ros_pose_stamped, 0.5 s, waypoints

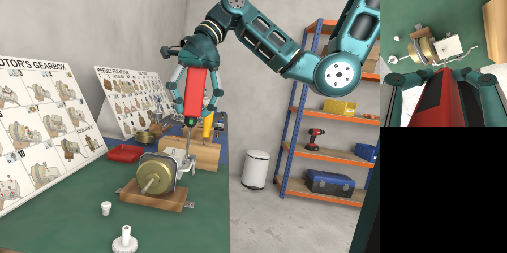R 438 1 1005, 1 4 -100, -81 -59 -4, 39, tips 0 -29 151, 21 12 150, -27 16 151. Camera 408 562 1077, 5 -98 -20, -99 -7 13
pose: {position: {x: 0.4378, y: 0.0006, z: 1.0047}, orientation: {x: -0.890, y: 0.455, z: 0.004, w: 0.022}}
gripper: {position: 0.0391}
thumb: {thumb_x: 0.0000, thumb_y: -0.0286, thumb_z: 0.1513}
index: {index_x: 0.0207, index_y: 0.0119, index_z: 0.1500}
middle: {middle_x: -0.0269, middle_y: 0.0155, middle_z: 0.1512}

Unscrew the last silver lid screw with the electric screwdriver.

pose: {position: {x: 0.4371, y: -0.0017, z: 1.0258}, orientation: {x: -0.891, y: 0.454, z: 0.008, w: 0.012}}
gripper: {position: 0.0252}
thumb: {thumb_x: 0.0000, thumb_y: 0.0004, thumb_z: 0.1368}
index: {index_x: -0.0098, index_y: -0.0058, index_z: 0.1300}
middle: {middle_x: 0.0088, middle_y: -0.0033, middle_z: 0.1310}
